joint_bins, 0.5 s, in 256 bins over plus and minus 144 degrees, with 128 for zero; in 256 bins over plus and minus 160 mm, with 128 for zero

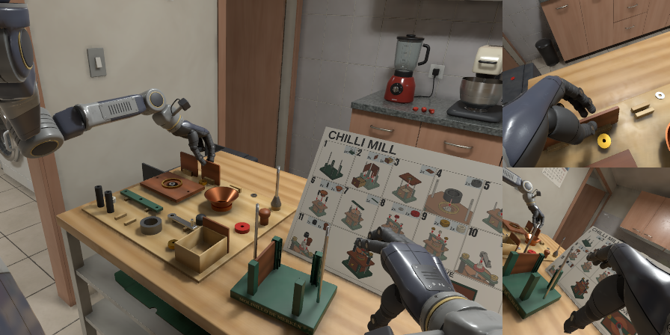R joints 37 51 -50 46 115 -81 -85, 580 -139 1034, 5 65 -75, 26 72 64, 96, tips 15 -12 123, 21 106 124, 4 106 125, -13 107 122, -28 104 102. L joints 87 48 -65 67 65 -54 5, 493 545 959, 23 -36 -91, -84 -55 0, 11, tips 15 -34 125, 24 -59 126, 7 -61 125, -10 -41 66, -21 -39 60. Torso joints 702. Base. Camera 269 -473 1392, 31 86 -40, 94 -33 3

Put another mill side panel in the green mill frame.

128 128 128 128 128 128 128 255 128 128 128 128 128 128 128 128 128 128 128 128 128 128 128 128 128 128 128 128 128 128 0 128 127 127 128 131 128 128 134 128 128 128 128 128 128 128 128 128 128 128
